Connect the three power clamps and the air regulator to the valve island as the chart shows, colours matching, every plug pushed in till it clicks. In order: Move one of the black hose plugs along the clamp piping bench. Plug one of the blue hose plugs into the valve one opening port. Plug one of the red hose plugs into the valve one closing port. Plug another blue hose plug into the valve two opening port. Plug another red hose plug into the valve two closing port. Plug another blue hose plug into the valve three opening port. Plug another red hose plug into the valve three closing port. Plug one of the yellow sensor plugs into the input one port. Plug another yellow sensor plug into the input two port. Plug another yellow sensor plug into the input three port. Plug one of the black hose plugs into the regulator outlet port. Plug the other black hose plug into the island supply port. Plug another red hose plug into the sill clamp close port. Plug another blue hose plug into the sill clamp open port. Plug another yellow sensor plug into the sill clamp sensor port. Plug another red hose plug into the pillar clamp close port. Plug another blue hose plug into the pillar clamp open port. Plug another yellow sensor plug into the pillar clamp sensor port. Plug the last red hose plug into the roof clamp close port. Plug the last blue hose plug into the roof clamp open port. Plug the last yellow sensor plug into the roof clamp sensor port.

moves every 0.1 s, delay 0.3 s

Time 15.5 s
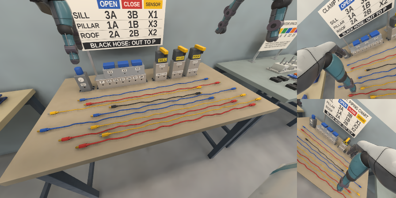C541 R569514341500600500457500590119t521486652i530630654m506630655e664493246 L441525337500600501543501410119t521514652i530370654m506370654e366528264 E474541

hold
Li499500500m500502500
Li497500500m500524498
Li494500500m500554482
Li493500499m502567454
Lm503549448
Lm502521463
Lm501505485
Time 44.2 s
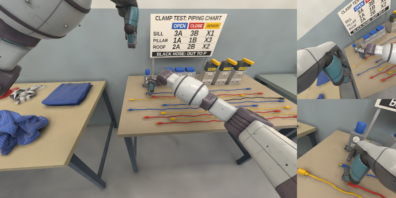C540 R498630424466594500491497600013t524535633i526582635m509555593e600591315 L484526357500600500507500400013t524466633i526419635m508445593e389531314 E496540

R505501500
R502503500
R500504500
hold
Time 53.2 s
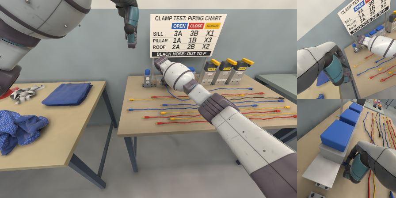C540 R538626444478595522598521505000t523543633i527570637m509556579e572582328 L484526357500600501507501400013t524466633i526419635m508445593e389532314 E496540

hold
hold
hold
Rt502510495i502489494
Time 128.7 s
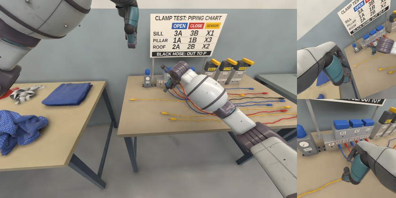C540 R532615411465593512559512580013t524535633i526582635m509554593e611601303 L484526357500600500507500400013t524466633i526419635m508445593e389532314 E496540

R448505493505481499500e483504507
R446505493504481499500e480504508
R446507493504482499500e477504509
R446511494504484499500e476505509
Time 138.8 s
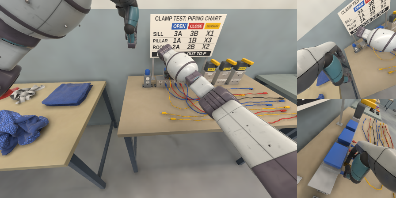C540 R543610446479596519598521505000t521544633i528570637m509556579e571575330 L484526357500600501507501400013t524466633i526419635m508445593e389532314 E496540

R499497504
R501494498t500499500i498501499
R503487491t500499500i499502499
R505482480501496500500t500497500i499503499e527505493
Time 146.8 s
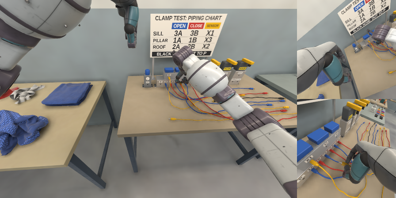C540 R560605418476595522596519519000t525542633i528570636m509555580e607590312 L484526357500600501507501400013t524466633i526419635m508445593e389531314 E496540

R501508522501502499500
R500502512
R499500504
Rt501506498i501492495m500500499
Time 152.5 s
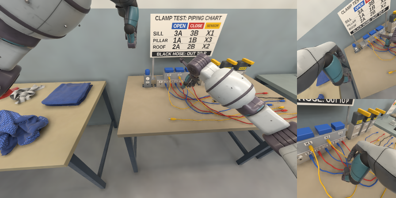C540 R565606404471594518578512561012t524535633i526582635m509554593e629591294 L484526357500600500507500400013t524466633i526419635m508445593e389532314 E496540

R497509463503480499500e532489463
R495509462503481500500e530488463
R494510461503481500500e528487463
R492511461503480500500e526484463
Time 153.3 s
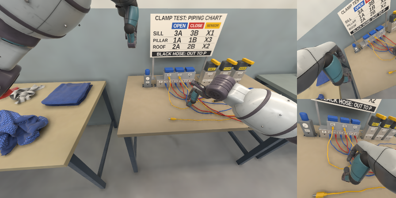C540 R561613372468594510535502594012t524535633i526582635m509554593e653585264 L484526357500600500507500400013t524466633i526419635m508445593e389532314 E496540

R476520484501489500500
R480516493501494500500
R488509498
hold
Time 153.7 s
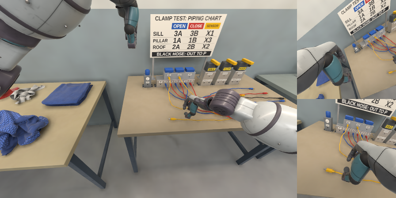C540 R553621358467594506511497599012t524535633i526582635m509554593e658583255 L484526357500600501507501400013t524466633i526419635m508445593e389532314 E496540

hold
hold
hold
hold
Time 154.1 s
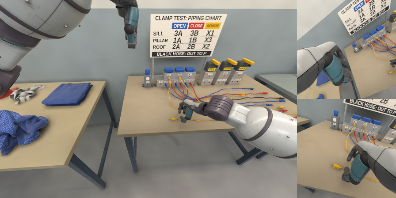C540 R548625356467594505506496600012t524535633i526582635m509554593e656586256 L484526357500600500507500400013t524466633i526419635m508445593e389532313 E496540

R491503499
R483506498
R478513498499499501500
R481518499e489516508
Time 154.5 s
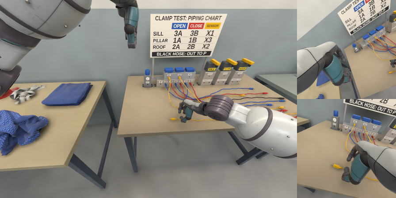C540 R548625356467594505506496600012t524535633i526582635m509554593e656586256 L484526357500600500507500400013t524466633i526419635m508445593e389532314 E496540

R488520499
R495516499
R499509499
hold
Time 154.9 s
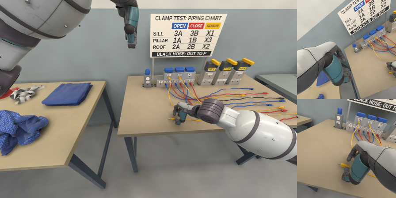C540 R540631355466594504505497600012t524535633i526582635m509554593e652593259 L484526357500600500507500400013t524466633i526419635m508445593e389531313 E496540

hold
hold
R499502500
R500503500
R500503500t500499501
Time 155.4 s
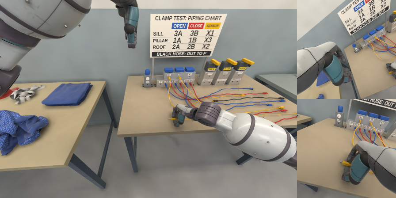C540 R539634355466594504505497600012t524535633i526582635m509554593e651595259 L484526357500600501507501400013t524466633i526419635m508445593e389531314 E496540

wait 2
Rt500500501i500498500
Rt500504501i501495500
hold
Ri500495500
Rt499502500i500495500
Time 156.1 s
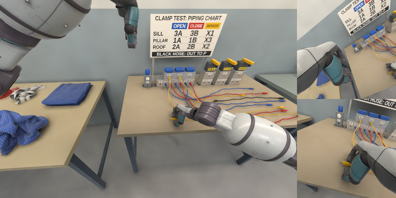C540 R539634355466594504505497600012t525535633i526582635m509554593e651595259 L484526357500600501507501400013t524466633i526419635m508445593e389532314 E496540

Ri500495500
Rt499502500i501495500
Rt499503501i501495500
Rt499499500i500499499
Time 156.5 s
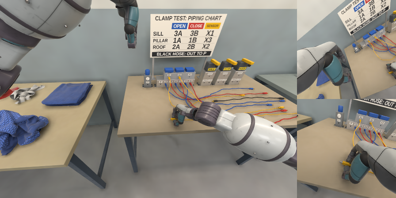C540 R539634355466594504505497600005t525539633i526575636m509554593e651595259 L484526357500600501507501400013t524466633i526419635m508445593e389532314 E496540

Rt499502499i500498498m500500499
R500501500t500502499i501497498m500500497
R500492501500501500500t500503500i501496499m500500496
R501480503500503500500m500500496
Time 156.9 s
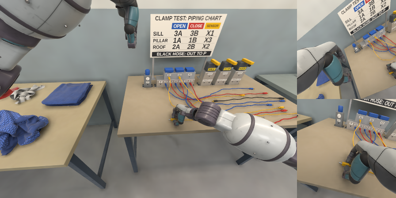C540 R539634355466594504505497600002t525540633i527571636m509554593e651595259 L484526357500600501507501400013t524466633i526419635m508445593e389532314 E496540

R503466509499508501500t500504499i500497499m500500497
R505459516498513501500t500505498i500496498m500500497
R507459525497516501500m500500496e486498529
R509464533496518501500t500505498i501495498m500500496e482499534
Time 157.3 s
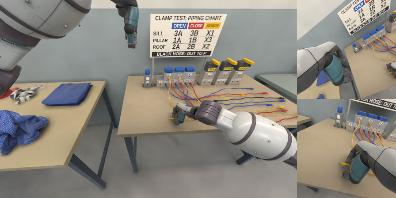C540 R539631356466594505507498600001t525541633i528570635m509554589e651595260 L484526357500600500507500400013t524466633i526419635m508445593e389531313 E496540

R512472538496520501500t500506498i501494498m500500496
R513479539496520501500i501493497m500500496
R513484539497520500500t501507497m500501497
R514487539497520500500t501508497i502492496m500501498
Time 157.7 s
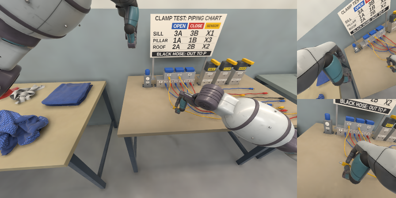C540 R542615365465593509528502596000t525542633i527570635m509554584e646594270 L484526357500600501507501400013t524466633i526419635m508445593e389531314 E496540

R515490539497520500500m500501498e477499529
R516493538497520500500
R518494537497520500500
R519495535497520501500
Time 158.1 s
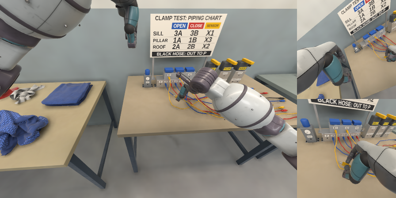C540 R548607381466593513553507584000t525542633i527570636m509555580e636596283 L484526357500600501507501400013t524466633i526419635m508445593e389531314 E496540

R522495534497520501500
R525496533497520500500
R529497531497520500500e485490519
R532498529497520501500
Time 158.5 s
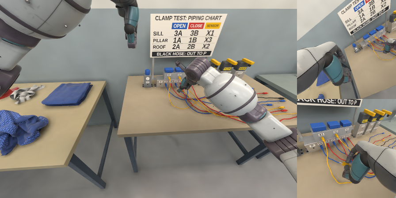C540 R555605396469593517574513566000t525542633i528570636m509555579e628595293 L484526357500600501507501400013t524466633i526419635m508445593e389531314 E496540

R537499526497520501500
R540502524496520500500
R543505526497520500500
R541509530497519500500e488489515
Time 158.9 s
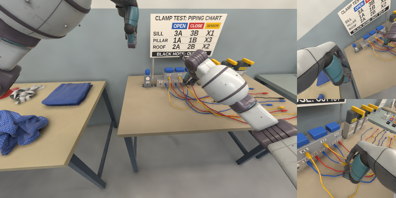C540 R567604409472594521589517542000t525542633i528570636m509555579e621592300 L484526357500600501507501400013t524466633i526419635m508445593e389531313 E496540

R531514533498515500500e483489518
R518515535499511500500e478490519
R506512530500506500500
R502507522
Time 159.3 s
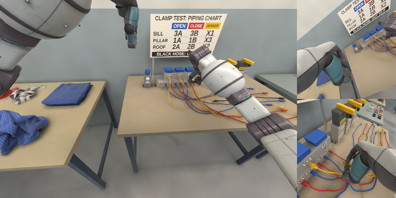C540 R584605420476594523597521515000t525542633i528570636m509555579e616588306 L484526357500600501507501400013t524466633i526419635m508445593e389531314 E496540

R500503512
hold
Rt501507497
Rt501504498i500494497
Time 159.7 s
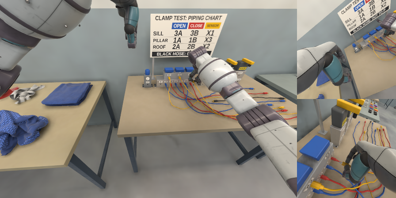C540 R589610432478595523597522505000t525542633i528570636m509555579e608585313 L484526357500600500507500400013t524466633i526419635m508445593e389531313 E496540

Rt501504499i500495498
Rm500500501
hold
hold
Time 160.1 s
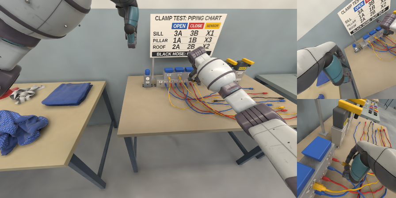C540 R589610434478595524598521505000t525542633i528570636m509555579e607585314 L484526357500600501507501400013t524466633i526419635m508445593e389532314 E496540

R498500506502504500500
R497500512503507500500
R496500518503505500500i501495497m500500501
R497500521i501496497
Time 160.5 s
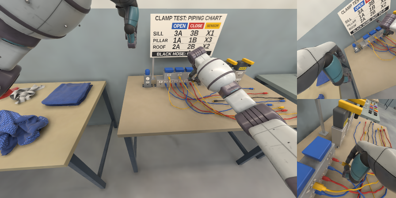C540 R589610434478595524598521505000t525542634i527569637m509555580e607585313 L484526357500600500507500400013t524466633i526419635m508445593e389532314 E496540

R498500518i501495497
R499500513500500499500t501505498m500500499
R500499509t501506497i501494496
R500499508t501504498i501496497
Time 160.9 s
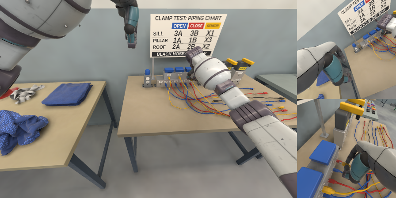C540 R588611440480594528598521499000t525542634i527570637m509555580e602583317 L484526357500600500507500400013t524466633i526419635m508445593e389531313 E496540

R499500506
Rm500500501
R500500502t501505498i501494497m500501500
Rt501506498i501493497
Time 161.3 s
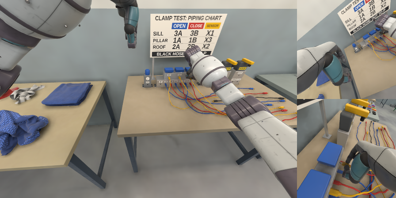C540 R588611445480594528598521499000t525542633i527570636m509555579e597580321 L484526357500600501507501400013t524466633i526419635m508445593e389532314 E496540

R500500501m500500499
Rt502507497i502492496
R500500501t502510495i502489494
R500500503t502516492i503484490m500500501
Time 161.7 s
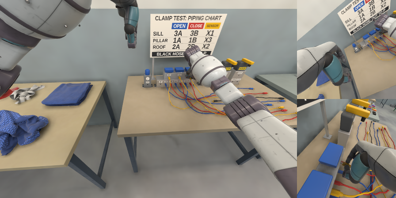C540 R588610446481594528598520499000t525542633i527570636m509556580e597580321 L484526357500600501507501400013t524466633i526419635m508445593e389532314 E496540

R499500506t503519490i504481488
R499500507t503519490i504480487m499500500
R498498508t504519490m500500499
R499500507
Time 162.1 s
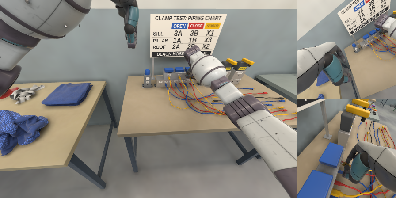C540 R588610446481594528598520499000t525543633i528570636m509556579e596579321 L484526357500600501507501400013t524466633i526419635m508445593e389532314 E496540

R499500508
R499500507
R499500507
Rt504518491
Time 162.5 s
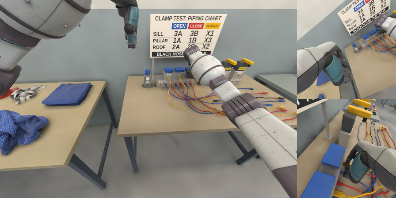C540 R588610448481594528598520499000t523543633i527570637m509556579e594578323 L484526357500600501507501400013t524466633i526419635m508445593e389532314 E496540

hold
hold
Rt502509496i502489494
R499501504t501500500i500499500
